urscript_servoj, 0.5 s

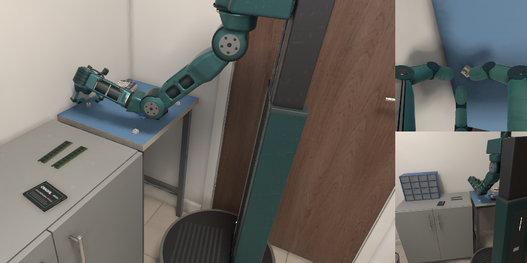R joints 1 37 73 -60 -72 -120, 652 -163 35, 23 -44 -87, -41 76 -50, 28, tips 0 -22 137, 19 11 137, -20 11 137. Torso joints 564. Base. Camera 43 939 632, 10 -85 -52, -98 -17 9
servoj([0.0128, 0.6382, 1.2736, -1.0521, -1.2587, -2.0905])
rq_move(207)
set_thumb([0.000, -0.022, 0.137])
set_index([0.019, 0.011, 0.137])
set_middle([-0.020, 0.011, 0.137])
set_torso([0.564])
set_base([0.000, 0.000, 0.0000])

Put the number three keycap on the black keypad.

servoj([0.0237, 0.6410, 1.2298, -1.0538, -1.2252, -2.0607])
set_index([0.018, 0.010, 0.137])
set_base([0.000, 0.000, -0.0006])
